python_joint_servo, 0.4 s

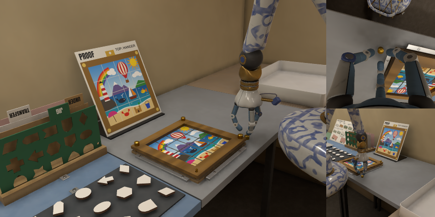R joints -19 28 -13 138 23 16 -93, 362 41 862, 0 0 -100, 19 98 0, 31, tips 0 -24 146, 20 12 147, -20 12 147. Torso joints 577. Base. Camera -144 845 1321, 71 -60 -37, -66 -75 -6
arm.servo_j([-0.336, 0.496, -0.220, 2.406, 0.396, 0.271, -1.624])
arm.gripper.move(0.031)
arm.move_thumb(0.000, -0.024, 0.146)
arm.move_index(0.020, 0.012, 0.147)
arm.move_middle(-0.020, 0.012, 0.147)
torso.move(0.577)
base.move(0.000, 0.000, 0.000)

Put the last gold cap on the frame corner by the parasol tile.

arm.servo_j([-0.326, 0.513, -0.208, 2.406, 0.410, 0.252, -1.638])
arm.gripper.move(0.032)
arm.move_index(0.021, 0.012, 0.147)
